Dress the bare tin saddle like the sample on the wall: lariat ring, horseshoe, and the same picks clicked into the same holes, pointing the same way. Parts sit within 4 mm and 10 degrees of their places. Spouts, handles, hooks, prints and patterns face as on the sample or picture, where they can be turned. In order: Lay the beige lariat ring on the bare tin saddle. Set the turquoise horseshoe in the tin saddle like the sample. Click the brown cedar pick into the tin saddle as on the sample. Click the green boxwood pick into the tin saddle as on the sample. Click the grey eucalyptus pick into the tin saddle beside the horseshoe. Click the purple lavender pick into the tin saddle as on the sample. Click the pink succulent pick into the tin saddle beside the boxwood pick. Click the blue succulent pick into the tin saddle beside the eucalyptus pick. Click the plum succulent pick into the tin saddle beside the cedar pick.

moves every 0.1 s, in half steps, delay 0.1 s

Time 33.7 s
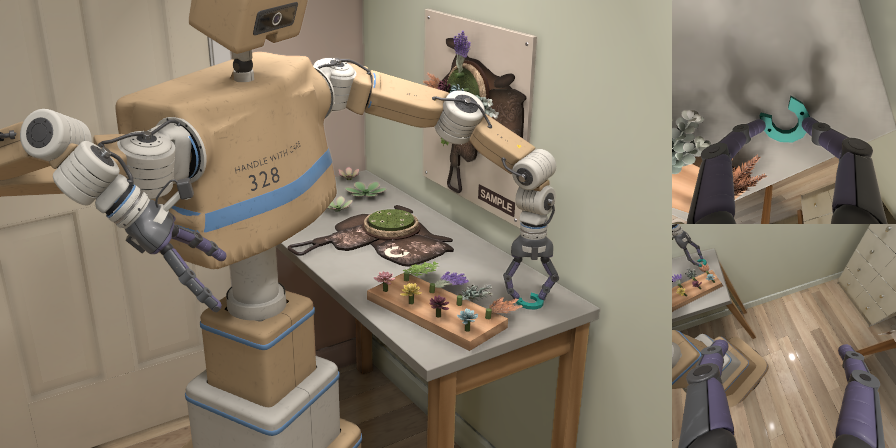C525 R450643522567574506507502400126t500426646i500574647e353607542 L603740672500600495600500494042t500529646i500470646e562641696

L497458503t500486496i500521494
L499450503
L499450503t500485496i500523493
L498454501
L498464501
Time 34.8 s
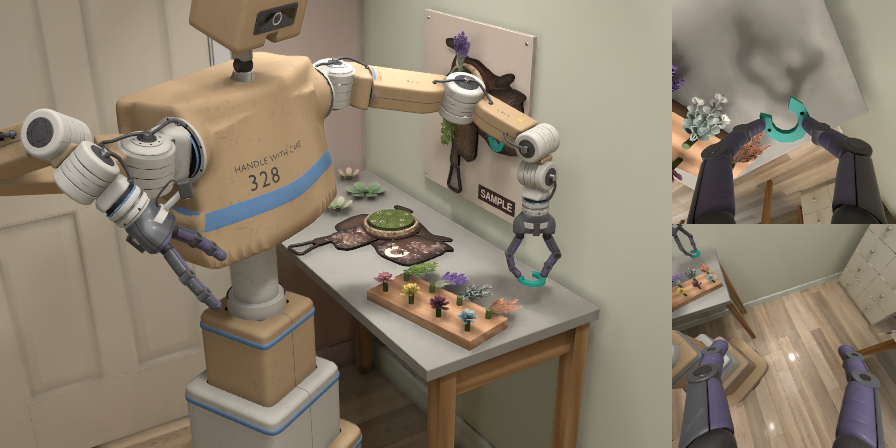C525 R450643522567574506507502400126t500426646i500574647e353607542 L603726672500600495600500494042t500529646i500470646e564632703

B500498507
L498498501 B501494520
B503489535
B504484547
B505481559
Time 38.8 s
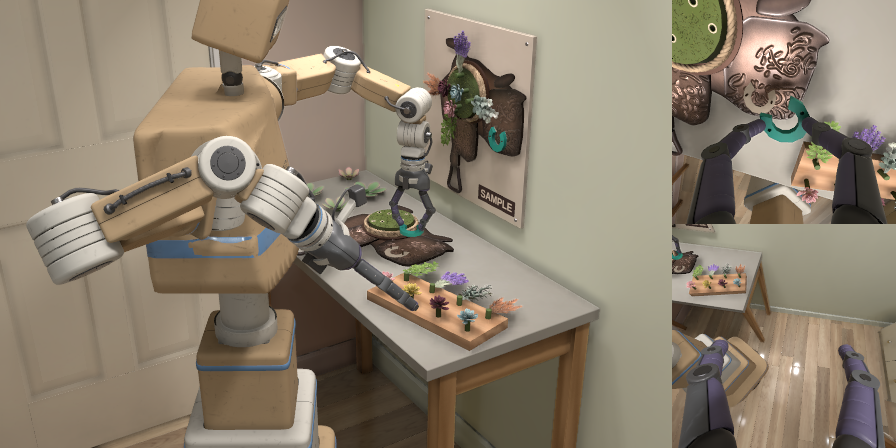C525 R508643514554574540558502419126t500426646i500574647e416607480 L539720730498600498581500442042t500529646i500470646e495624744

L473502508501538502500
L471502509499538503500
L471502509498538501500
L473504508498538501500
L474508510500538500500
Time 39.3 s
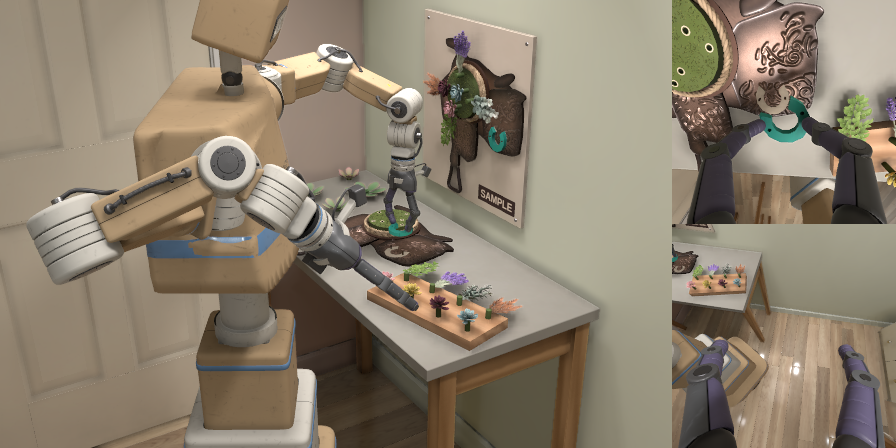C525 R508643514554574540558502419126t500426646i500574647e416607480 L532721733497600498556500417042t500529646i500470646e491623747

L474510510500540500500e494496506
L473514508501538502500
L475518508498536501500
L477526507498532501500
L481530506498526501500
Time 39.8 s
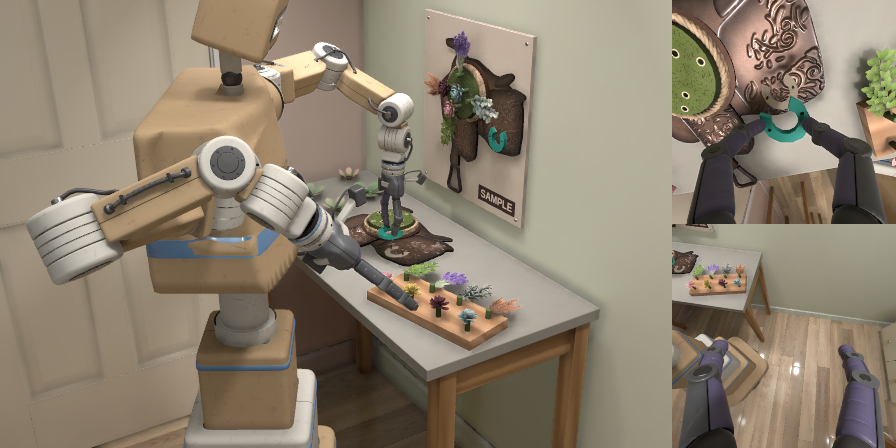C525 R508643514554574540558502419126t500426646i500574647e416607480 L526725735495600499524500403042t500529646i500470646e488623749

L489528504500516500500
L492522502500508500500
L496512501
L498504501
hold
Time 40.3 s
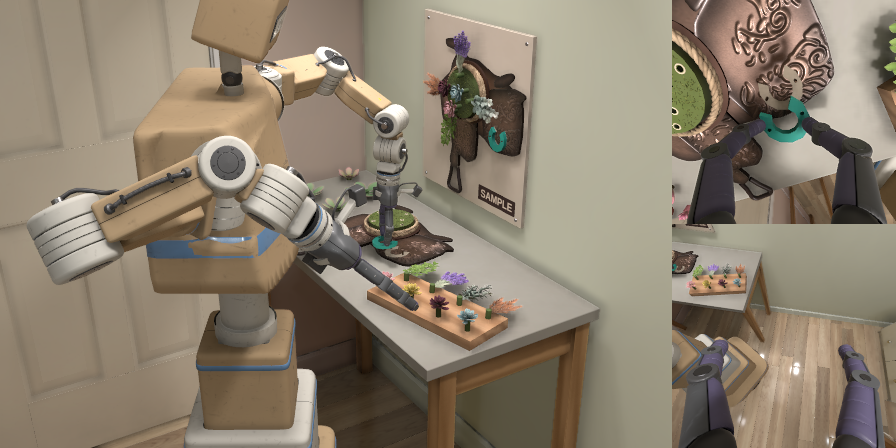C525 R508643515554574540558502419126t500426646i500574647e416607480 L523731736494600499511500401042t500529646i500470646e488626748

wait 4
L496496501
hold
hold
hold
L516502504
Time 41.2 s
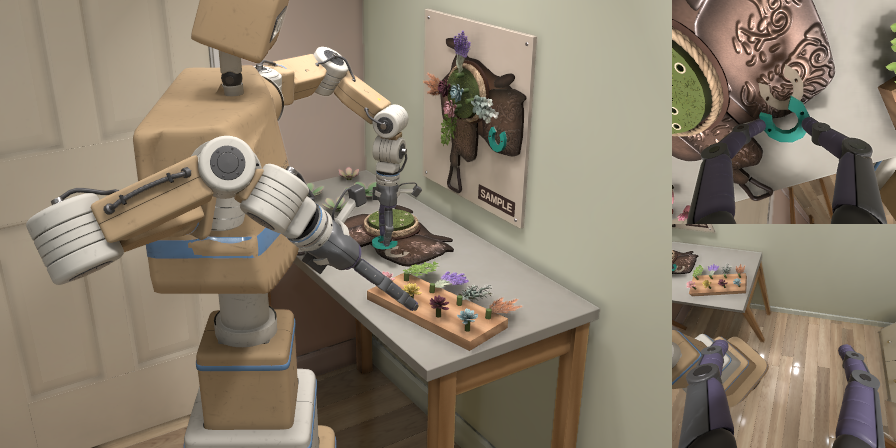C525 R508643515554574540558502419126t500426646i500574647e416607480 L523731736495600499511500401042t500529646i500470646e488626749

L531504507502498499500
L536510508
L531514507500498500500
L518518505500498500500
L507518502
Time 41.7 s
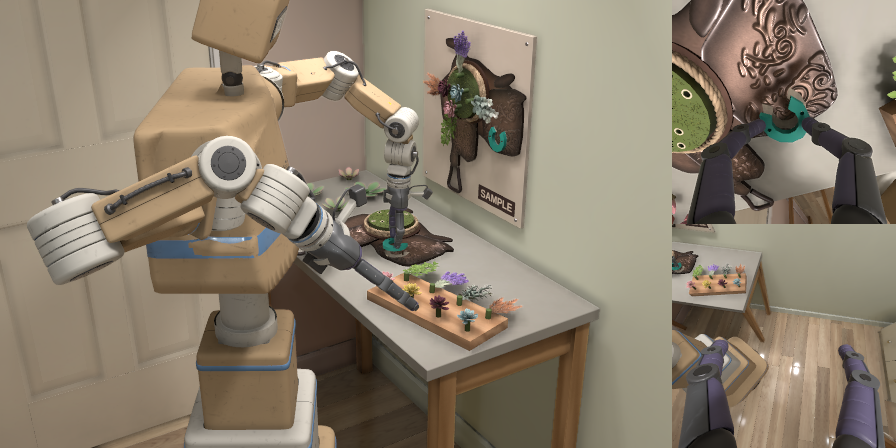C525 R508643515554574540558502419126t500426646i500574647e416607480 L531734738494600499512500401042t500529646i500470646e494628745

L498516501
L498512501
L498506501
hold
hold
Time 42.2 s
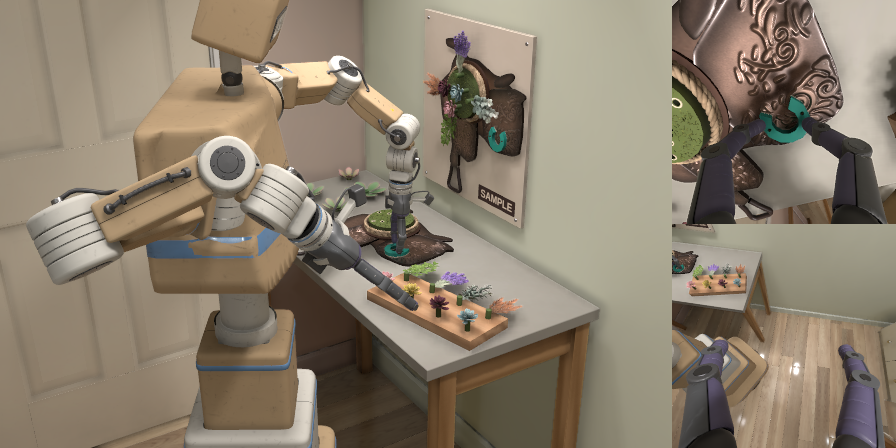C525 R508643515554574540558502419126t500426646i500574647e416607480 L531738738495600500513500401042t500529646i500470646e496630743

Li500522493
Lt500491498i500515496
Lt500503500i500501500
Lt500510500i500491500
Lt500512500i500489500
hold
Lt500504500
hold
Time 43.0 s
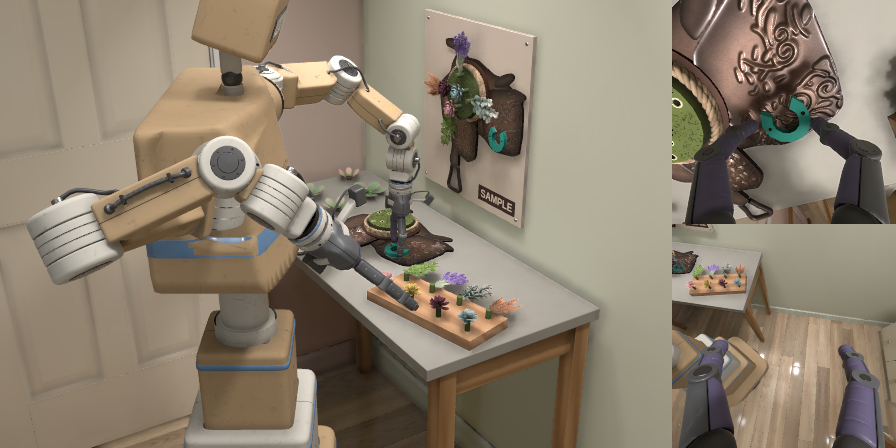C525 R508643515554574540558502419126t500426646i500574647e416607480 L531738738495600500513500401062t500541646i500461646e496630743

L498496501
L499478498
L502456493499500498500t500494500i500506500
L512440471501498496500t500488500i500512500
L523436445502496493500t500488500i500512500
L534452420503494491500t500488500i500512500
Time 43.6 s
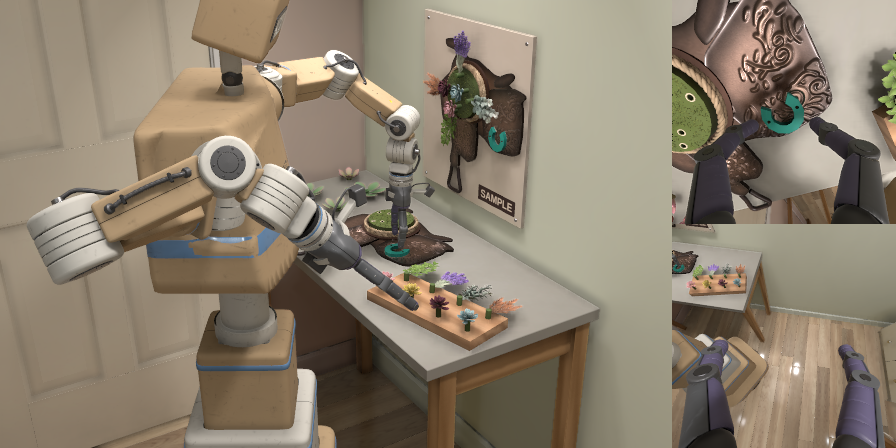C525 R508643515554574540558502419126t500426646i500574647e416607480 L532731736496600500513500401055t500536646i500464646e494626745

L543472403505494488500t500489500i500511500
L545486396505494488500t500494499i500509498
L545494396504494486500t500497500i500503500e561500448
L545498396502492487500t500494499i500508498e560506442
L545498396502492485500t500486496i500519494e558510436
